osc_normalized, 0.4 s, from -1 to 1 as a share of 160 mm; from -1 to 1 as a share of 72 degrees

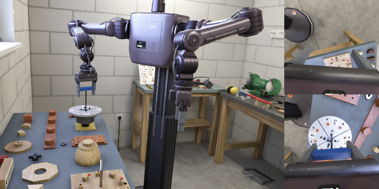R 312 -261 207, 0 0 -100, 97 -26 0, 79. L 439 380 253, 0 0 -100, 84 54 0, 110. Base. Camera 1192 745 552, -79 -56 -25, -59 80 7

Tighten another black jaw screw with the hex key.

[0.000, 0.003, -0.017, 0.000, 0.001, 0.403, -0.26, 0.000, 0.000, 0.000, 0.000, 0.000, 0.000, -1.00, 0.000, 0.000, 0.000]
